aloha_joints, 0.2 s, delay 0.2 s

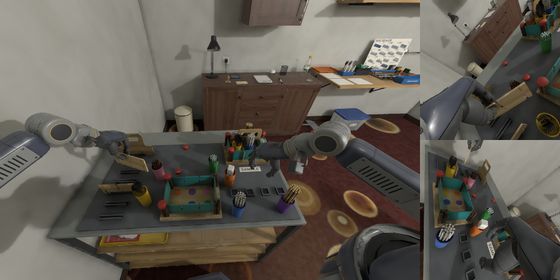R joints 84 81 -80 118 91 -66 -6, 408 -246 210, 0 1 -100, 78 63 0, 42, tips 15 18 124, 23 75 125, 7 75 125, -10 40 66, -22 39 59. L joints 61 89 -82 92 87 -61 3, 549 247 220, 0 0 -100, -89 47 0, 0, tips 15 -39 124, 23 -53 125, 7 -53 125, -10 -42 56, -22 -42 51. Torso joints 598. Base. Camera 116 -14 647, 73 -12 -67, -16 -99 0
[1.064, 1.546, -1.439, 1.605, 1.511, -1.061, 0.060, 0.00, 0.015, -0.039, 0.124, 0.023, -0.053, 0.125, 0.007, -0.053, 0.125, -0.010, -0.042, 0.056, -0.022, -0.042, 0.051, 1.461, 1.419, -1.398, 2.057, 1.586, -1.148, -0.106, 0.44, 0.015, 0.018, 0.124, 0.023, 0.075, 0.125, 0.007, 0.075, 0.125, -0.010, 0.040, 0.066, -0.022, 0.039, 0.059, 0.598, 0.000, 0.000, 0.000]

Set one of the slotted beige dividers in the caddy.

[0.969, 1.513, -1.417, 1.642, 1.609, -1.089, -0.137, 0.00, 0.016, -0.052, 0.119, 0.022, -0.045, 0.123, 0.006, -0.046, 0.122, -0.010, -0.042, 0.056, -0.021, -0.042, 0.051, 1.462, 1.414, -1.405, 2.058, 1.578, -1.144, -0.107, 0.44, 0.015, 0.018, 0.124, 0.023, 0.075, 0.125, 0.006, 0.076, 0.125, -0.010, 0.040, 0.066, -0.021, 0.039, 0.059, 0.600, 0.000, 0.000, 0.000]
